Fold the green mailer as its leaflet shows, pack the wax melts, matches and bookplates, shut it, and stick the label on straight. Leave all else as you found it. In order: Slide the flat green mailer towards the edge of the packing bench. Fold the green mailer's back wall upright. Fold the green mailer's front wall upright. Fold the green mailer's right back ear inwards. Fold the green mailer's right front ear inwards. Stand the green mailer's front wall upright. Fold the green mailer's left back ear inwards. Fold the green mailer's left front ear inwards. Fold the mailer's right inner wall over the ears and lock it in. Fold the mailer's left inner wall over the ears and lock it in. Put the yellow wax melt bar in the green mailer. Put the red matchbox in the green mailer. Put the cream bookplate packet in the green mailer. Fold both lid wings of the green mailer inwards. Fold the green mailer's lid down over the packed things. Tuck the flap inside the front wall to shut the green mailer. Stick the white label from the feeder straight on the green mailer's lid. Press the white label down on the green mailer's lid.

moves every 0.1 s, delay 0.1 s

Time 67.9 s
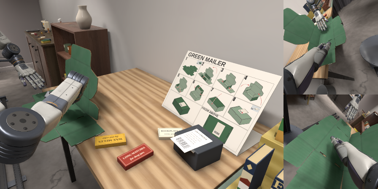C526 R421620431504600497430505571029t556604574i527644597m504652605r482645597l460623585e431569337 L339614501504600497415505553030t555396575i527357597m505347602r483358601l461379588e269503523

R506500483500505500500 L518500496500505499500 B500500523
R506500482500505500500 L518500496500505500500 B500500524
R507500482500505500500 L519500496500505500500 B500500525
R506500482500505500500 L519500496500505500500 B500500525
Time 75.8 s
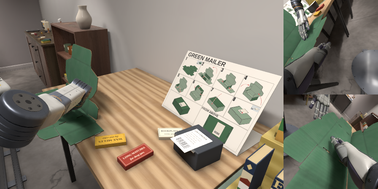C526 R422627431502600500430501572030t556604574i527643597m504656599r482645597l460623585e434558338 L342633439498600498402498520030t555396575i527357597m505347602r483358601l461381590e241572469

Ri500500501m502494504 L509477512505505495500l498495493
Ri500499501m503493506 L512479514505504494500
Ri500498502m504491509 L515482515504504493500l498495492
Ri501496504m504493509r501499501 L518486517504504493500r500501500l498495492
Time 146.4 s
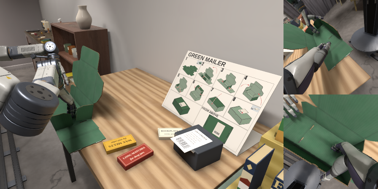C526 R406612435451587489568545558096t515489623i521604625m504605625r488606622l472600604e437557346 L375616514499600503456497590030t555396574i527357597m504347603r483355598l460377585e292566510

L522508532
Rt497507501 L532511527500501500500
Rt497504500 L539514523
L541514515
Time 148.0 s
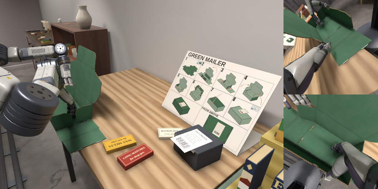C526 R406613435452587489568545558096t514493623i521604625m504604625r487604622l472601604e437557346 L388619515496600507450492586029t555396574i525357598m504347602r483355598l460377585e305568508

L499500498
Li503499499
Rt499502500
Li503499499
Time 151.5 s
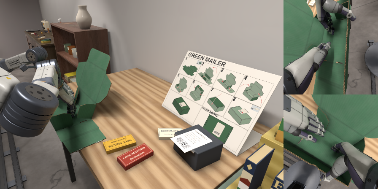C526 R406613435452587489568544559096t515490623i521604625m504604625r487604622l472602604e437557345 L385614472474596508408473528030t555396574i527357597m504346602r483355597l460377585e300582492

L483498524499517498500
L487499523499515498500r499500500
Rm499501500 L491499524499513499500
L494500524499512499500
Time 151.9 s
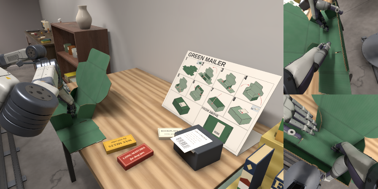C526 R406613435452587489568545559096t515490623i521604625m504605625r487604622l472602604e437557345 L379613481480597512416476549030t555396574i527357597m504346602r482355597l460377585e292577499

Rt500504501 L496501524499511499500r500501501
L498501523499510499500
Rr499504499 L500502522499509499500
L501502521498508499500
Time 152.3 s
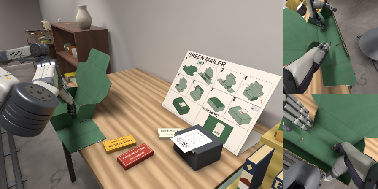C526 R406613435452587489568545559096t515490623i521604625m504605625r487605621l472602604e437557345 L377613490483598514424478561030t555396574i527357597m504346602r482355598l460377585e289572504

L503503520498508498500
L504503519498508498500
Rm499500501 L504504519499508499500
L503503516499506499500
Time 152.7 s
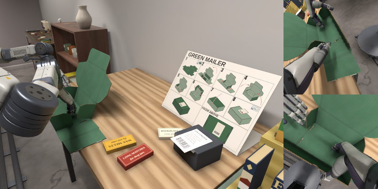C526 R406613435452587489568545559096t515491623i521604625m504605625r487605621l472602604e437557345 L378614498487598513431482570030t555396574i527357597m504346602r482356598l460377585e289570507

hold
hold
Rr499504500
hold
hold
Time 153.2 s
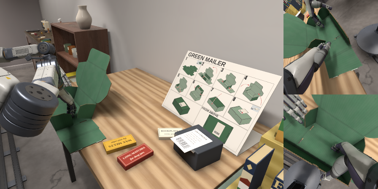C526 R406613435451587489567545559096t515491623i521604625m504605625r487605622l472602604e437557345 L378614501489599513434483573030t555396574i527357597m504346602r482356598l460377585e290569508

hold
Rm499499500
Rr499504499
hold
hold
Rt499503500r498504499
hold
Rm501500500
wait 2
Rm500501500
Rr497505499
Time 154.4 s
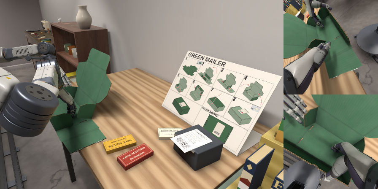C526 R406613435452587489568545558096t515492623i521604625m504604625r488605622l472602604e437557346 L378614501489598513434483573030t555396574i527357597m504346602r482356598l460377585e290569508

hold
hold
Rm500502500
hold
Rm501502500r497505499
hold
hold
hold
Rr496505499
hold
Rm500503500
hold
hold
hold
hold
hold
Rm501503500
Rt500502501
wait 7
Rm501503500
hold
Rt500504501
hold
hold
hold
hold
Rm501504499
hold
Rt500503500
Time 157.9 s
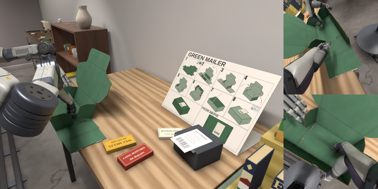C526 R406613435452587489568545558096t515491623i521604625m505605625r487606621l472602604e437557345 L378614501489598513434483573030t555396574i527357597m504346602r482356598l460377585e290569508

Rr497504499
Rm500502500 L499500499500499500500
Rr497503500 L485493491499495499500
L468486481498490497500e457497495
L458482475498488496500
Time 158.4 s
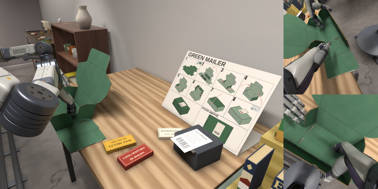C526 R406613435452587489568545559096t516492623i521604625m505604625r488604621l472602604e437557345 L374612498489599512431484570030t555396574i527357597m504346602r482356598l460377585e287569508

L457481474498488496500
L458482474497488496500
Rm499502500 L459485473497488497500
L459491470497490497500
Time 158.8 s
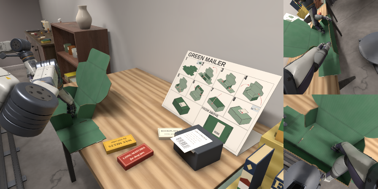C526 R406613435452587489568544559096t516492623i521604625m505605625r487605622l472602604e437557345 L357605487494600507419491557030t555396574i527357597m504346602r482356598l460377585e264563505

Rt499502501m499502500 L461497468496492497500e450468488
Rr497504499 L463504467495494497500e455468486
L468511470496495497500
L479522479497497498500
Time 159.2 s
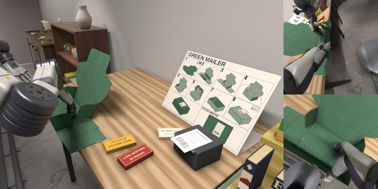C526 R406613435452587489568544559096t515491623i521604625m504605625r487605622l472602604e437557345 L341604474499600502413498549030t555396574i527357597m504346602r482356598l460377585e244551501

Rm499501500r497504499 L491531491
L504531504500501501500
L513522513502502502500
L520510521504504504500
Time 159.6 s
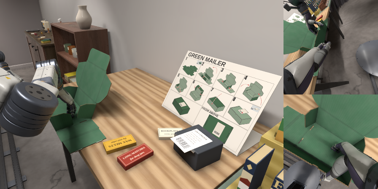C526 R406613435452587489568545559096t515490623i521604625m504605625r487605621l472602604e437557345 L338615472499600501412499548030t555396574i527357597m504346602r482356598l460377585e239550496

L525500525505506505500
Rm499500501 L529493526507508506500
Rt500503501r498504500 L532490523508509506500
L533489517510511506500r498499499
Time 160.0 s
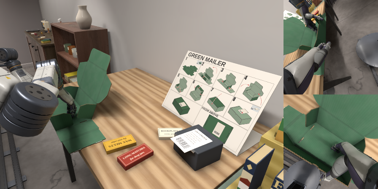C526 R406613435452587489568545559096t515491623i521604625m504605625r487605621l472602604e437557345 L348614481493599509417489555030t555396574i527357597m504346602r484356598l460377585e250559499

L534488513511513506500
Rt500504501 L534488508511514506500
Rr499504499 L534488505511514506500m499499498
Rt500503500m500499500 L535489501511515507500m498499498
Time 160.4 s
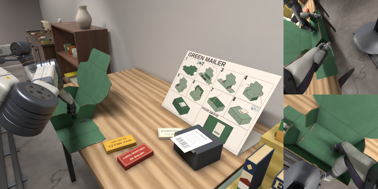C526 R406613435452587489568544558096t515491623i521604625m504605625r487605622l472602604e437557346 L360609487488596525430474566029t555396574i527357597m506348604r482355597l460377585e270567504

L536490497510515508500
L536492493508515509500m498498497
Rt499503501m499499501 L535493488507513510500m499498498r501500500
Rr499504499 L528494480507509511500
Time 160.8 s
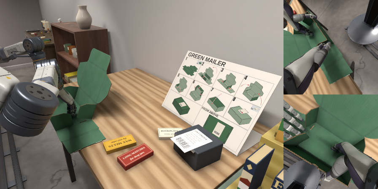C526 R406613435452587489568544558096t516492623i521604625m504605625r487605622l472602604e437557346 L374605486484590541449457575029t555396574i527358598m504347602r482355597l460377585e293570506

L519495473506503512500i500498498m501500500
L506496473505497510500i500498498e534497495
Rm499499500 L498496477504493506500e520492502
L495498488502494503500i500499500e508491507
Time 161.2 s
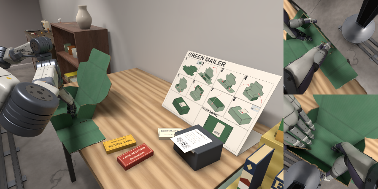C526 R406613435452587489568544558096t516491623i521604625m504605625r487605622l472602604e437557345 L379603476472583549458444571029t555396574i526357597m504347601r483355597l460377585e314571504

L498500495e503494506
Rt498504501 Li500499499e500496504
Rr499503499 Li501501501
Li501499498
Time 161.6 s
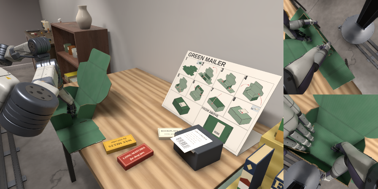C526 R406613435452587489568545558096t516491623i521604625m504604625r488606621l472602604e437557346 L378602474469582548456443569029t555396574i526357598m504347601r483355597l460377585e316568506

Rt498504500
Li502497496
Li502497495
Rr499503500 Li502497495
Rm500500501 Li502497495
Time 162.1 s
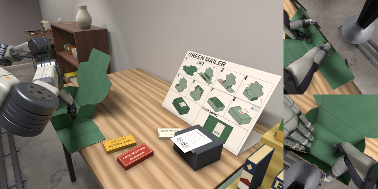C526 R406613435452587489568545558096t515492623i521604625m504604625r488605621l472602604e437557346 L378602474469582548456443569029t555396574i526358599m504347601r483355597l460377585e316568506

Rr499503500 L501501502i502497495
L501501504500501499500i502497494e498494507
Rr499503500 L502502514498503496500i502497494
Rm500501500 L502504523496505493500i501498495
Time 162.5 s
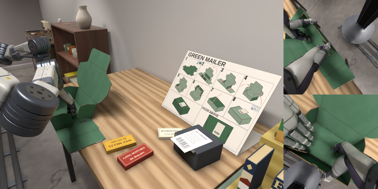C526 R406613435452587489568544558096t515492623i521604625m504603626r488605621l472602604e437557346 L378603475471582549456443570030t555396574i527357597m504347601r483355597l460377585e315567507

Rm500502500 L499505526494504492500i501498495
L493506523495501492500i501498494
L487505517495497492500i501497493
L482505513495494493500
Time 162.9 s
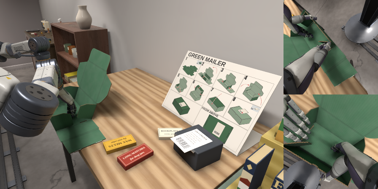C526 R406613435452587489568544558096t515492623i521604625m504603626r488605621l472602604e437557346 L377605484482588544453453575030t555396574i528355595m504347601r483355597l460377585e305564512

L480506509495492494500i500498494
Rm500503500r498503500 L481506507495492494500i500499497
L482506505495492495500i500500502
L482506503495491496500i499502506
